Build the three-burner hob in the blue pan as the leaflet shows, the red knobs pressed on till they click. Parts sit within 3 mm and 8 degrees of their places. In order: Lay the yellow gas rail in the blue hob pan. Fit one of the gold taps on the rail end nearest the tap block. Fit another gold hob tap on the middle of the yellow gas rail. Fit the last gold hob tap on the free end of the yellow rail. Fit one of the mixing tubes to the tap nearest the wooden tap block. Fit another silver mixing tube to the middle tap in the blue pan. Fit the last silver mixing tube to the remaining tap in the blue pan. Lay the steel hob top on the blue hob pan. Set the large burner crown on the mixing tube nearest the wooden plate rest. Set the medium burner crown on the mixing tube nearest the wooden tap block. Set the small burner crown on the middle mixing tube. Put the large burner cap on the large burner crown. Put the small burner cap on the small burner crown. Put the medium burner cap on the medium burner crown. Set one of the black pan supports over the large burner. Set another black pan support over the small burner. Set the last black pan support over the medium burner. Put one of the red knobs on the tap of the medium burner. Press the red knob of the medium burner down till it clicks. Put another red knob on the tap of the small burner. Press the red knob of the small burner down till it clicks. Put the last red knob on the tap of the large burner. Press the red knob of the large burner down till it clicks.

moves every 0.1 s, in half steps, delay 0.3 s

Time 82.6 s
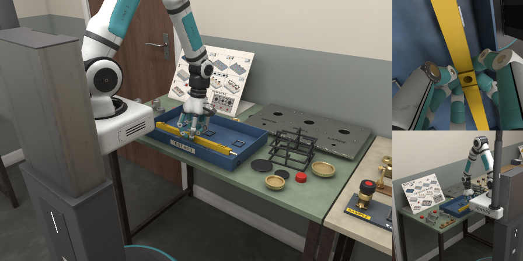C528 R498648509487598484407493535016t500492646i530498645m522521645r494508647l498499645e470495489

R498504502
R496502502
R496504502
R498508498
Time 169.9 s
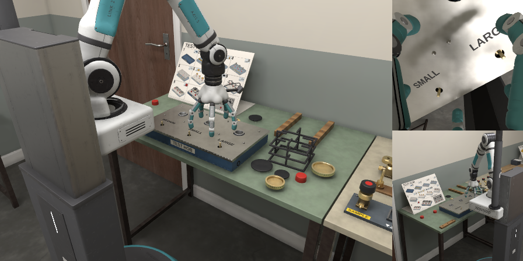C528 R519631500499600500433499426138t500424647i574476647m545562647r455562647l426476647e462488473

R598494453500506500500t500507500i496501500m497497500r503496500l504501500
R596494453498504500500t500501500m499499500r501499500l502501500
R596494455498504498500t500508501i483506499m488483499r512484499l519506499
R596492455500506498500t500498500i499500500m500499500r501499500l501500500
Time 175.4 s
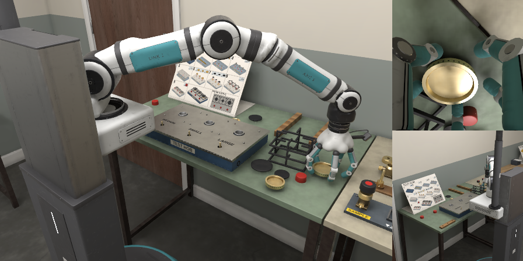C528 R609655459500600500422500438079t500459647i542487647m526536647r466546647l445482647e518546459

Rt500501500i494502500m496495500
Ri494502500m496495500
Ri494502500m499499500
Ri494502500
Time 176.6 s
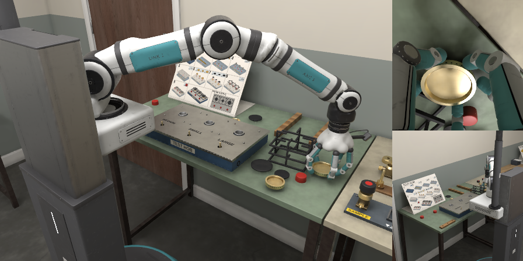C528 R609655459500600500422500438070t500464647i523493647m521528646r466547647l444482647e518546459

Ri481506489r515479495
Ri482505490m488488493r515478495
Rm487489493l525508495
hold
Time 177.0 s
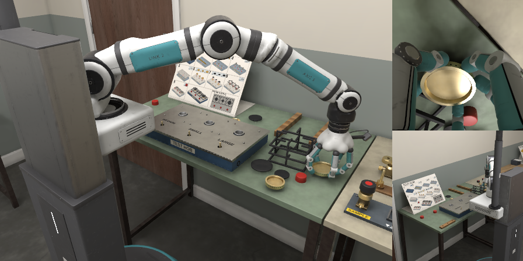C528 R609655459500600500422500438062t500469645i520494645m519522645r467546646l446482646e518546459

R498492500
R498470500r514477495
R498444500
R498424500i483505491m486490493r514477494
R496416502
R492420504
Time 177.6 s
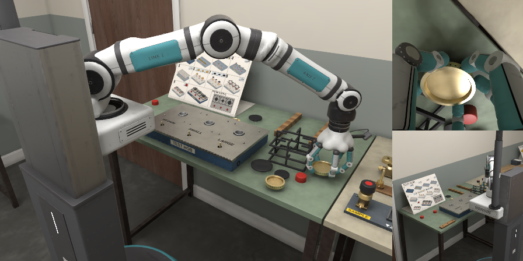C528 R609653459500600500422500438061t500469645i520494645m518522645r467546647l446483646e518545459

R482430507500498500500
R465442517500494500500
R445454528500490500500
R425470540500488500500i484504491m486490493r514477494
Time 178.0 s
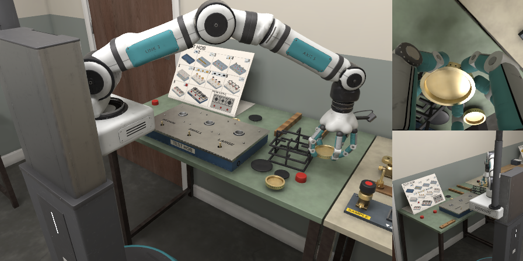C528 R609639459500600500422500438061t500469645i520494645m518523645r467545647l446482646e514535459

R412480549500486500500
R410484557500484502500
R412484561500484502500
R414486563500486502500t500512495i484503492m485491493l525509495
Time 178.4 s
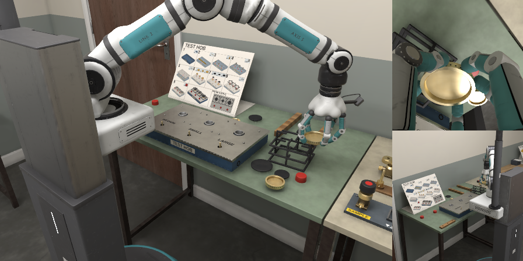C528 R598628465501600500426501433061t500469645i520494645m518523645r467545647l446482646e506520462

R414486565500486500500
R414486565500484500500
R414484565500484502500
R416484565500484502500
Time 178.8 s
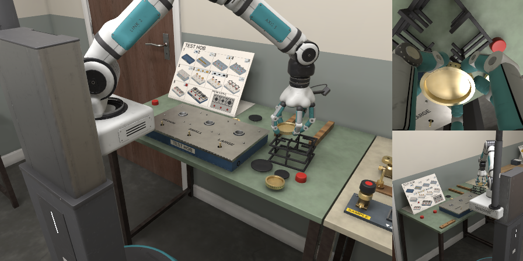C528 R579625478501600500434500425061t500469645i520494645m517523645r466545647l446482646e494507467

R416486565502484502500
R416486565502486502500i486503492r514478494l524510495
R422490561500486502500
R447504542500490502500
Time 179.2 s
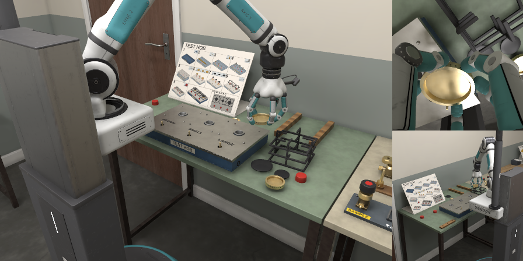C528 R561622492501600499444500417061t500469645i519493645m517523645r466545647l446481646e482498472

R471518521500494502500
R490516506
R498504500502500500500i487502493r515477494
hold
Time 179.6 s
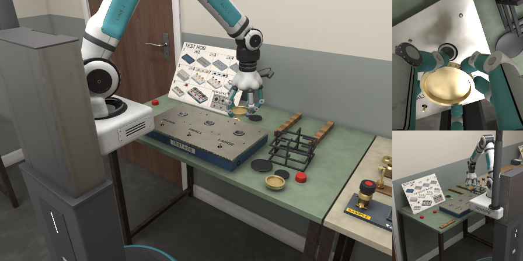C528 R545621505500600499452499412062t500469645i519494645m517523645r466545646l445481646e473493476

hold
hold
hold
hold
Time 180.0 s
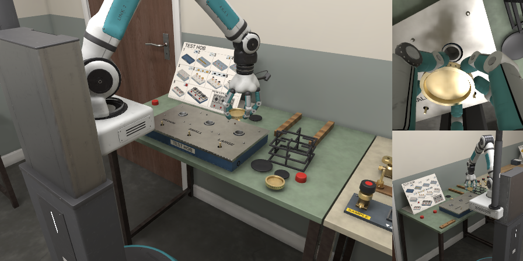C528 R544624506500600500453500412062t500469645i519493645m517523645r466545646l445481646e473493476

R500500498i488502494m486491493r515478494l524511494
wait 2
R498496498
hold
R500508498
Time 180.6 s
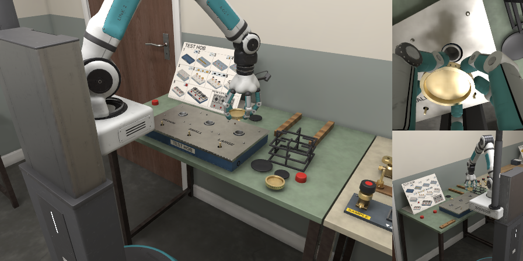C528 R544624506500600500453500412062t500469645i519493645m517523645r466545646l445482646e474494477

R506528500t499511496i489501495m485492493
R510542502
R512548502
R508542500t499511495r516477493
R504532498
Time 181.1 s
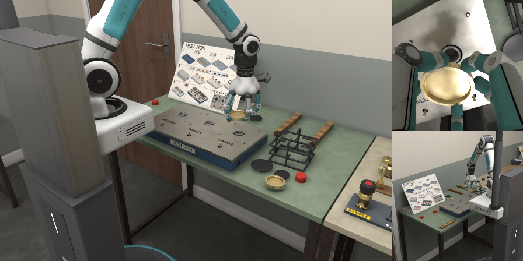C528 R545627506500600500453500412061t500469645i519493645m517523645r466545646l445482646e476495477

R502522500t499511495r515478494l525511494
R500518500
R498516498
R500516498
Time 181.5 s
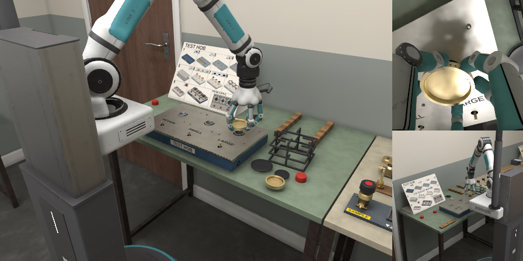C528 R547637507500600500453499412061t500469645i520493645m517523645r466545646l445482646e482500480

R500512498t499511496i490502496
hold
hold
hold
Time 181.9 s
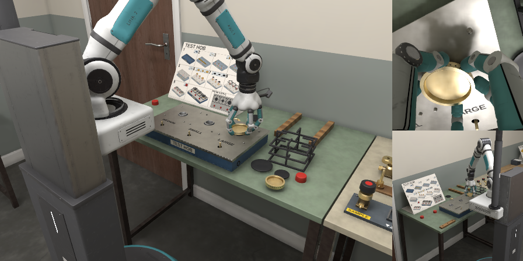C528 R547641507500600500453500412061t500469645i520493645m517523645r466545646l445482646e485502481

R498500500t500506498i495501498m493496497r508488498l512506498
Rt500500499i499500500m500499500r500500501l500500501
Rt500499500i501500500m500501500r500501500l499500500
Rm500501500
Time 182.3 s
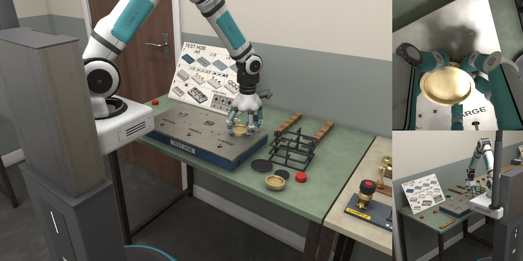C528 R547642507500600500453500412062t500469646i520493646m517524645r466545646l445482646e485502481

Rt500499500i501499500r500500499
R498500498i501499500m500501500r499500500l500499500
Rt500495500i505498500m502505500r497503500l496499500
Rt500487500i512496500m508513500r495507500l492497500
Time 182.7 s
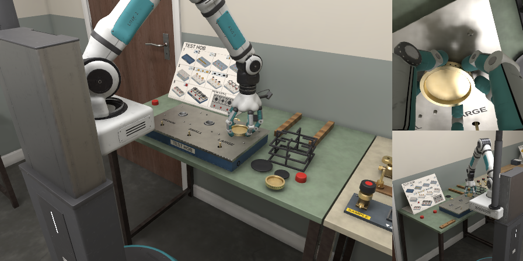C528 R547642507500600500453500412066t500467646i521493646m519524645r465547647l443481646e485502481

Rt500484501i518494501m511516501r494509500l490497500
Rt500484501i522493501m511515501r494509500l490497500
Rt500487500i523493500m509512500r494508500l490497500
Rt500488500i520494500m508510500r494508500l490497500
